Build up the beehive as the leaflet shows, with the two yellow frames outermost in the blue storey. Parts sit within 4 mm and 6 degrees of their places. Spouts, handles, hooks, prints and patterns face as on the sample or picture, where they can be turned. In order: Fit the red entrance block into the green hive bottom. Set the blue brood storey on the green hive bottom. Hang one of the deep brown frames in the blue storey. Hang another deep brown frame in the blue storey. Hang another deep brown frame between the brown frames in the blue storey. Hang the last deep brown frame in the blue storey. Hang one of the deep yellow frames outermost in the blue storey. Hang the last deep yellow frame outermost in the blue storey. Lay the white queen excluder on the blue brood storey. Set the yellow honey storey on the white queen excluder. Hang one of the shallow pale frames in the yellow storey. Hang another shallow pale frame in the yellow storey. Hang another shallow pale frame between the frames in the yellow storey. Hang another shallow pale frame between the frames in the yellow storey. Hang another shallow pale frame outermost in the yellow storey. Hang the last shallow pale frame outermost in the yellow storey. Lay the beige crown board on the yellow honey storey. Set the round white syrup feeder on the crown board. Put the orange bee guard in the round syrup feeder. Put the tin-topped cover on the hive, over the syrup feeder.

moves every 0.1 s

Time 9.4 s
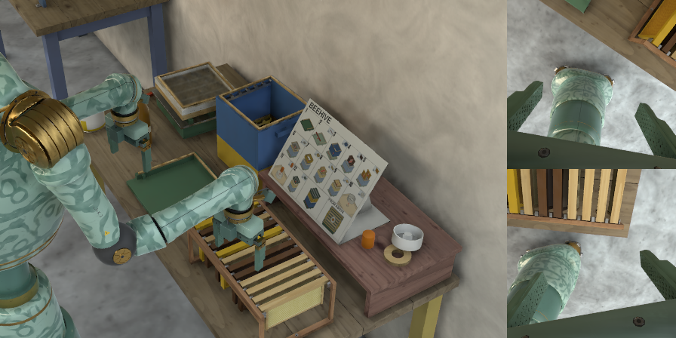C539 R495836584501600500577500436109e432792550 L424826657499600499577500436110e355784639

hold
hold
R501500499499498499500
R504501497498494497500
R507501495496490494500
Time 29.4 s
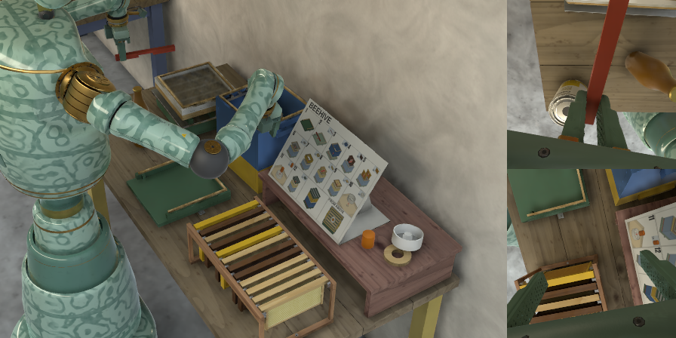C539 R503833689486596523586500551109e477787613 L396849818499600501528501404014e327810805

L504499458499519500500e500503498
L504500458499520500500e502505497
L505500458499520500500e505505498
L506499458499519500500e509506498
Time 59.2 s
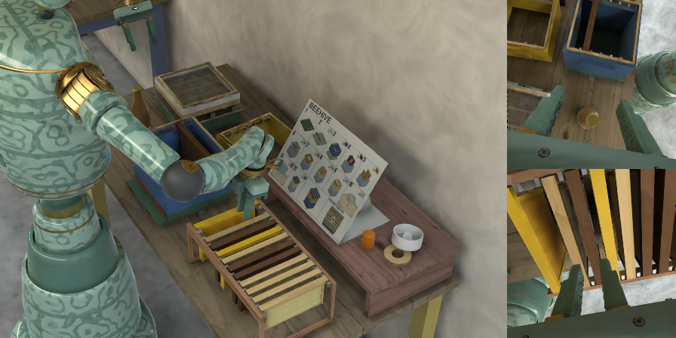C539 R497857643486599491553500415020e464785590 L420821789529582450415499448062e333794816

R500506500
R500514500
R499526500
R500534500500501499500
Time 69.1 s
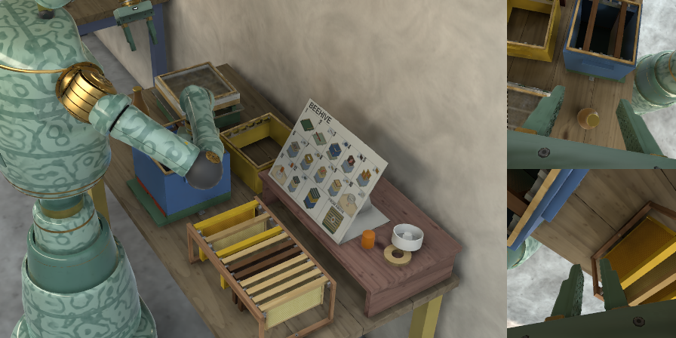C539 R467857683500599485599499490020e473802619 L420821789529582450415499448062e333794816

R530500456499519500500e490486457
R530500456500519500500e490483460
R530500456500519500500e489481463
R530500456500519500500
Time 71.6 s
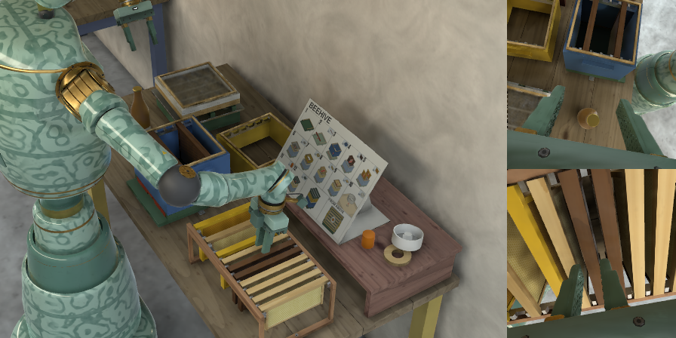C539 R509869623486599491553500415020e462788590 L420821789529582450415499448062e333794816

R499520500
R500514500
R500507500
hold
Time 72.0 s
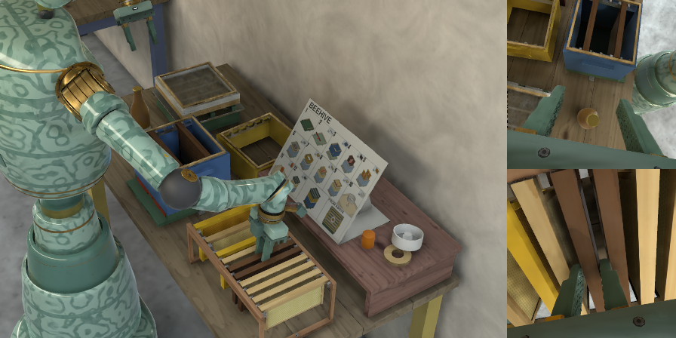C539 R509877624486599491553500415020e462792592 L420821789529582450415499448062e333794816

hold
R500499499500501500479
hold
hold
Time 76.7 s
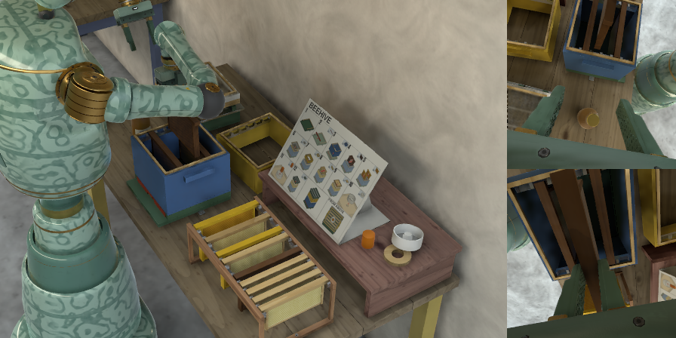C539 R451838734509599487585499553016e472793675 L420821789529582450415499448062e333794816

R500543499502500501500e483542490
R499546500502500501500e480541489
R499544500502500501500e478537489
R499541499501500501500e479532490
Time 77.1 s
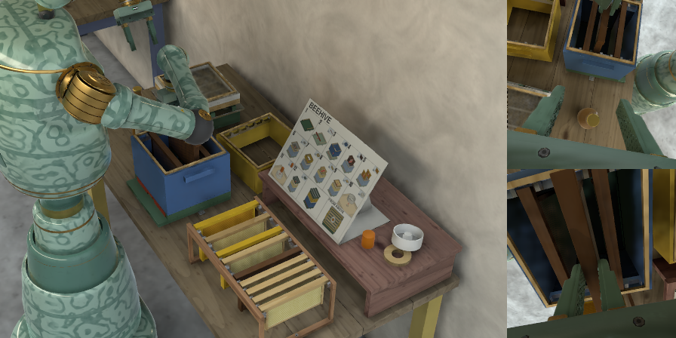C539 R451857734507599489585500552016e464810670 L420821789529582450415499448062e333794816

R500531499
R500520499
R501510499501500500500
R501506498
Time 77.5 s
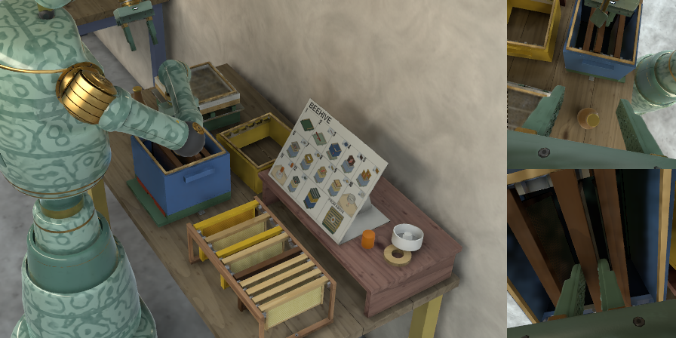C539 R451866734507599489585500552016e460816668 L420821789529582450415499448062e334794816

R501508498498500499500
R500511499496500497510
R500508500497500498504
hold
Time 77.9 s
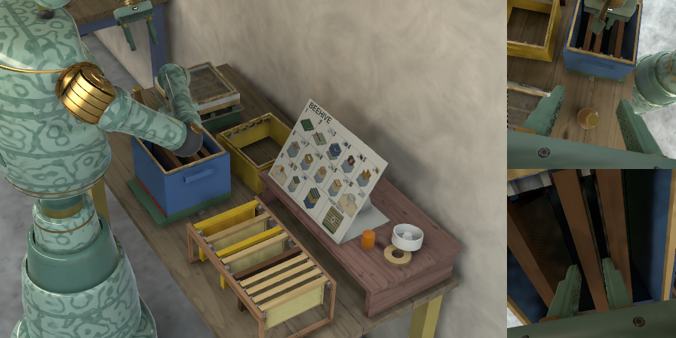C539 R451870733509599486585500552026e458817670 L420821789529582450415499448062e333794816

R500499499500500500500
hold
hold
hold
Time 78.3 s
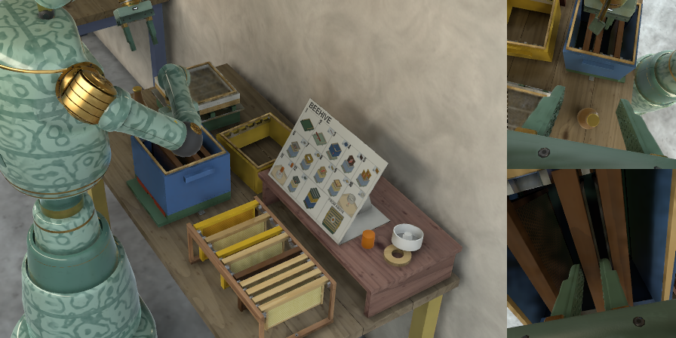C539 R451870733509599486585500552020e458817670 L420821789529582450415499448062e334794816

hold
hold
hold
hold
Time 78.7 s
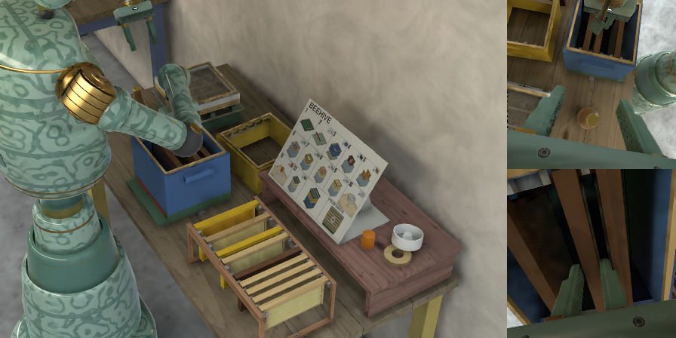C539 R451870733509599486585500552020e458817670 L420821789529582450415499448062e334794816

hold
hold
hold
R500492499
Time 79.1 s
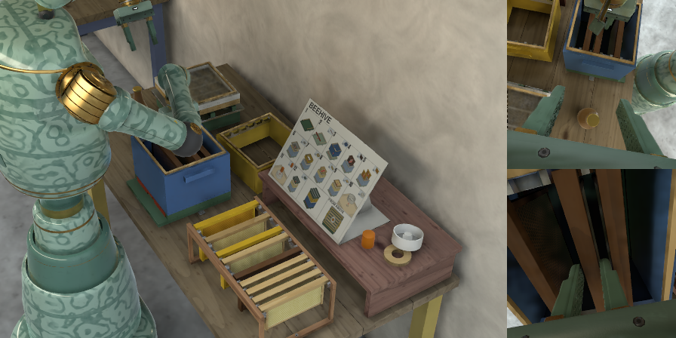C539 R451870733509599486585500552020e458817670 L420821789529582450415499448062e334794816

R502483496500502500500
R509476483500507500500
R517474468500512500500
R523479456500516500500
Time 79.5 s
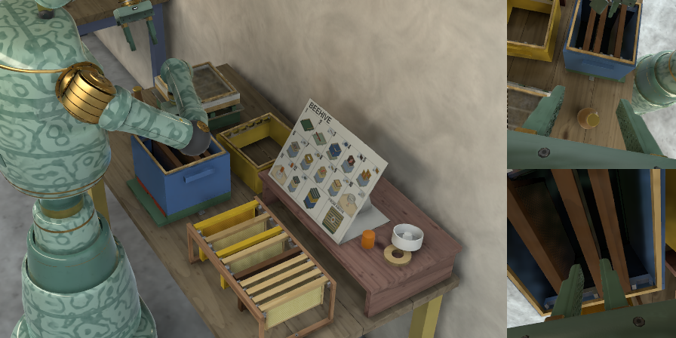C539 R455861727508599486590499545020e466812664 L420821789529582450415499448062e333794816

R525487451499519501500e523488454
R526493449499520501500e516491450
R526497449499520500500e511492448
R526498448499520500500e507491447
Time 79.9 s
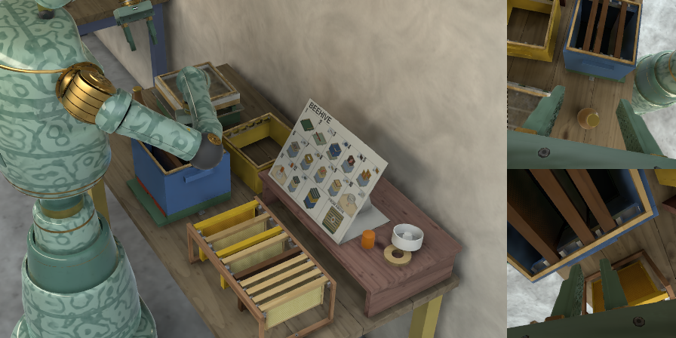C539 R465857706504599484598499519020e473808643 L420821789529582450415499448062e333794816

R526500448499520500500
R526500449500519500500
R527500450500519500500
R526500450499519500500
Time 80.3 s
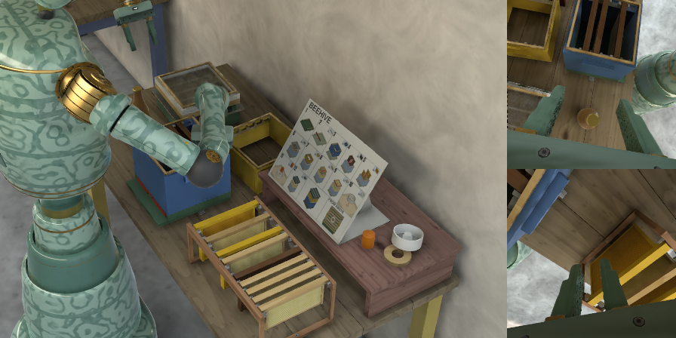C539 R477857685499599484600500491020e473803621 L420821789529582450415499448062e333794816

R526500450499520500500e491487456
R526499450500520500500
R527499449500519500500
R527500450500519500500
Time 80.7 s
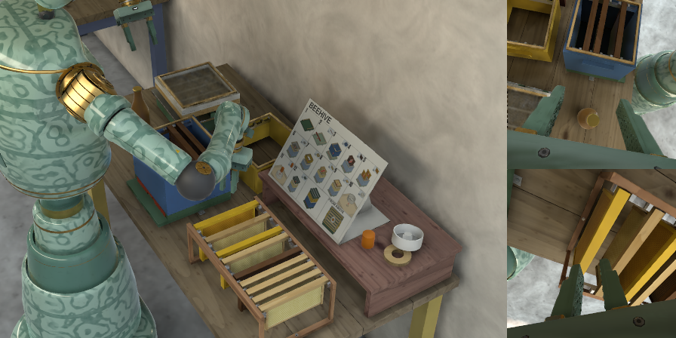C539 R488857664494599485593500463020e469796603 L420821789529582450415499448062e334794816

R526500450499519500500
R526499451499519500500
R526499450500519500500
R526500450500520499500
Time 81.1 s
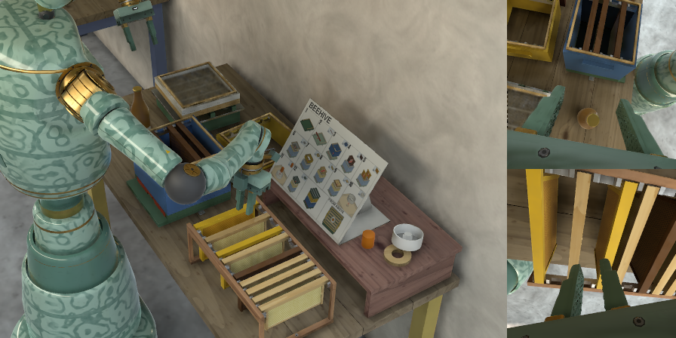C539 R499857643490599487579500439020e464788592 L420821789529582450415499448062e333794816

R526500451500520499500
R526499452500519500500
R524499454500517500500
R519499464499513499500
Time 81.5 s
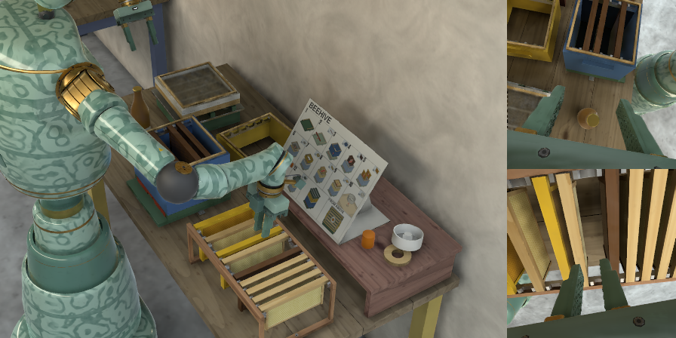C539 R509857623486599491559501419020e461782586 L420821789529582450415499448062e333794816

R512500477499509499500
R505500489
hold
R500499500500500500500
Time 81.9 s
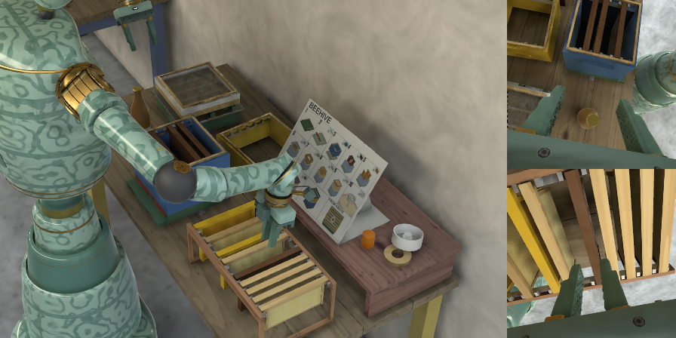C539 R513857617486599491552500415020e461782586 L420821789529582450415499448062e334794816

hold
hold
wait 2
R499506500
R499514500
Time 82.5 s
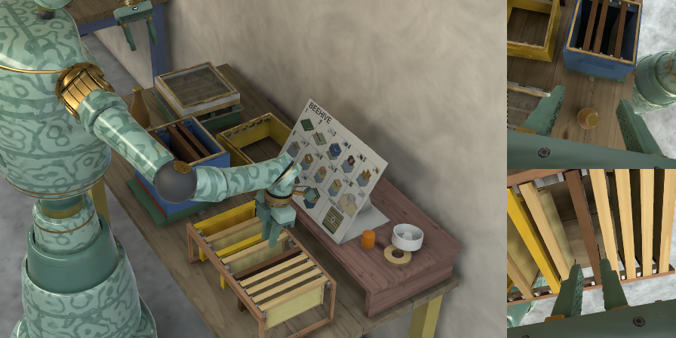C539 R513858617486599491552500415020e461782586 L420821789529582450415499448062e334794816

R500526500
R500535501
R499535500
R499528500
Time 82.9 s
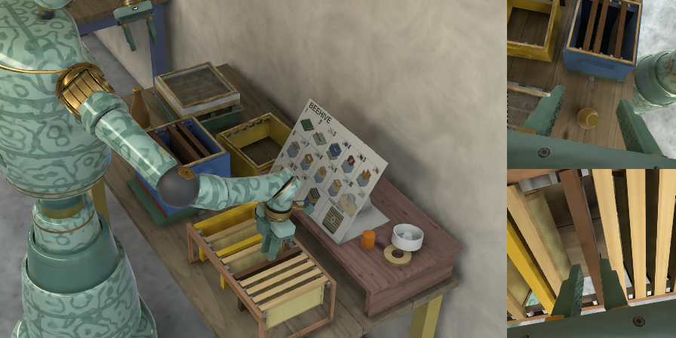C539 R513871617486599491552500415020e462789589 L420821789529582450415499448062e334794816

R500520500
R500514500
R500507499
hold
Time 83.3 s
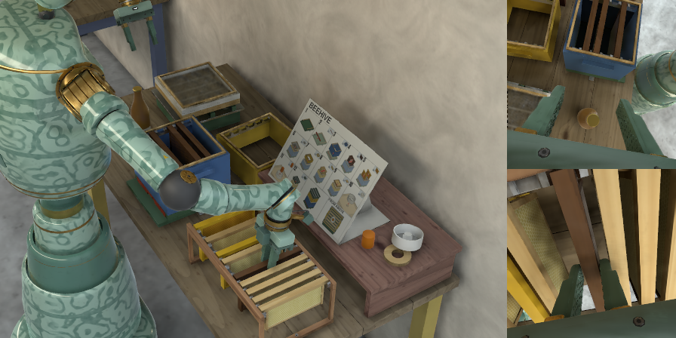C539 R513877617486599491552500415020e462793591 L420821789529582450415499448062e334794816

hold
R499500500500500500479
hold
R500500500
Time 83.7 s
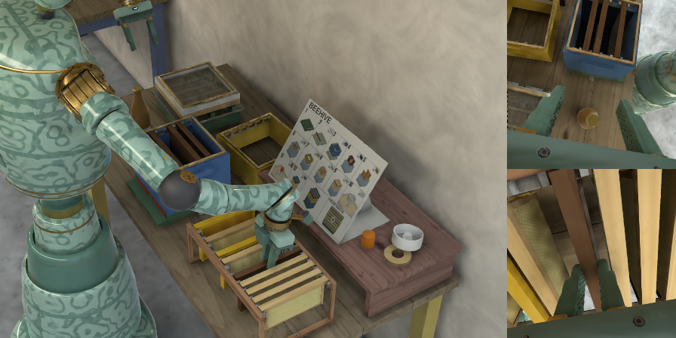C539 R513877617486599491552500415016e462793591 L420821789529582450415499448062e334794816

hold
hold
hold
R500491500
R500480500
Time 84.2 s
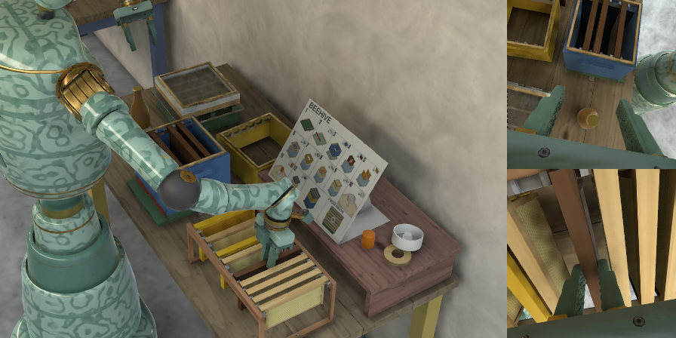C539 R513875617486599491552500415016e462792591 L420821789529582450415499448062e334794816

R500463500
R500450500
R500443500
R500442500
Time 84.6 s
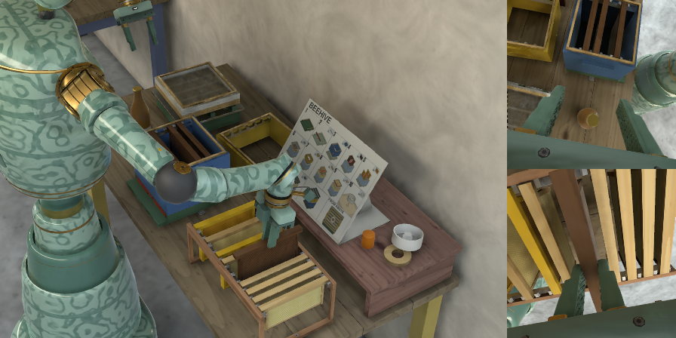C539 R513855617486599491553500415016e461782586 L420821789529582450415499448062e334794816

R499443500500500500500
R498446502500499500500
R492457512500495500500
R485469525500490500500
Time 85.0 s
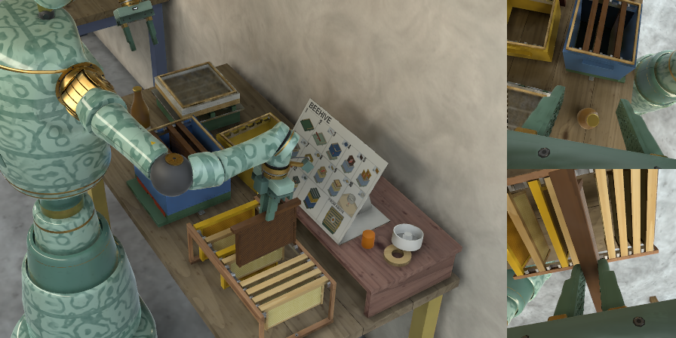C539 R511837619487599491555499416016e460774582 L420821789529582450415499448062e334794816

R478482537500485500500
R473490546500482501500
R470496549500481501500
R470499550501481501500
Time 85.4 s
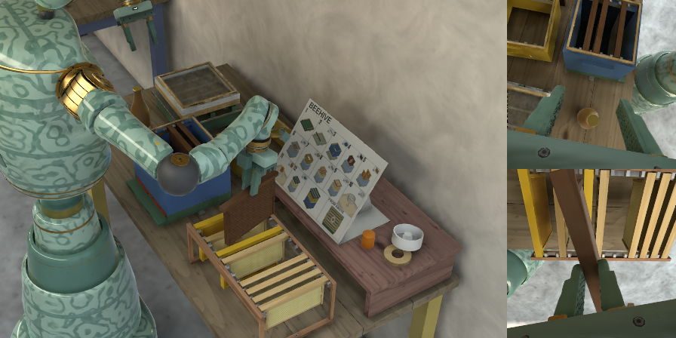C539 R499832639490599487576499435016e463776586 L420821789529582450415499448062e334794816

R470500549501480500500
R470499549500480500500
R470499549500481501500
R470500550500481501500
